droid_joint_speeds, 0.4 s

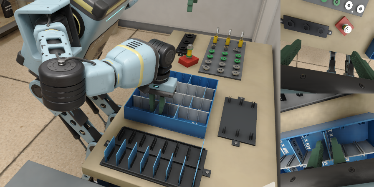R joints 127 56 -101 125 -90 84 -21, 421 -241 51, 0 0 -100, -100 1 0, 20. L joints 149 56 -92 116 -65 103 -118, 419 260 245, -1 0 -100, 0 -100 0, 110. Torso joints 363. Base. Camera 605 -908 631, -27 75 -60, 94 34 0

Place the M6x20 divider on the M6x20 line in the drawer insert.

[0.23, 0.02, 0.05, -0.19, 0.25, 0.15, -0.23, 0.82, 0.01, -0.01, 0.01, -0.01, 0.01, 0.01, 0.00, 0.00, -0.005, 0.000, 0.000, 0.000]
